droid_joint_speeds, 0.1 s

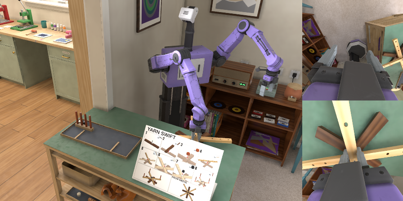R joints 126 -14 7 89 15 -41 45, 528 -129 75, 0 0 -100, -39 -92 0, 27. L joints 167 24 -8 104 -4 -71 38, 465 390 302, 0 0 -100, 34 -94 0, 94. Torso joints 804. Base. Camera 1639 -831 1075, -82 29 -50, 32 95 3

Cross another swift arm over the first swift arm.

[-0.04, 0.02, -0.02, -0.03, -0.01, 0.01, -0.02, 0.83, 0.01, 0.00, 0.00, 0.01, 0.00, 0.00, 0.00, 0.00, 0.000, 0.000, 0.000, 0.00]
